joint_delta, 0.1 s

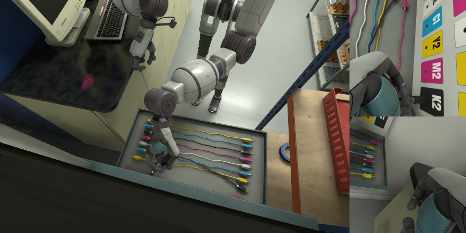R joints 52 48 -63 129 22 -97 80, 549 -159 955, -1 -3 -100, 96 -27 0, 6, tips 24 39 133, 27 77 135, 8 54 93. L joints 46 -2 -18 68 -17 -73 160, 926 102 903, 88 -21 -43, 18 -69 70, 0, tips 27 -48 133, 28 -65 136, 9 -56 78. Torso joints 554. Base. Camera 970 270 1539, -38 -28 -88, -48 88 -7

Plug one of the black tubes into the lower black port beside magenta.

R500498500496501502499501t500500500i500500500m500500500 L513498503475501512500500t502474483i506525481m500500500 B500500500
